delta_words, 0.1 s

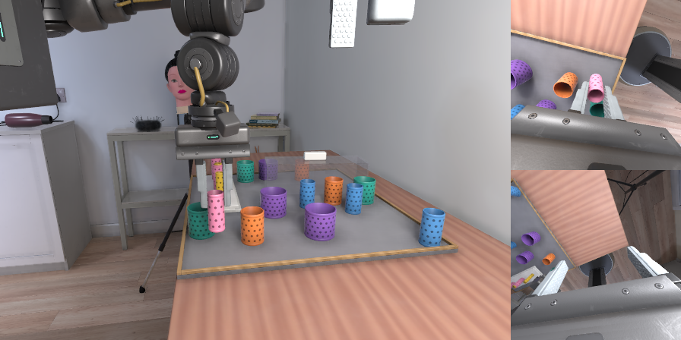R 71 -40 234, 0 100 0, -6 0 -100, 110. L -67 185 486, 0 100 0, -99 0 -16, 26. Camera 1094, 0 27 96, 100 1 0

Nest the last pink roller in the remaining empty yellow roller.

R away 1 tipaway 0 L left 4 up 27 away 46 tipaway 0 close 3
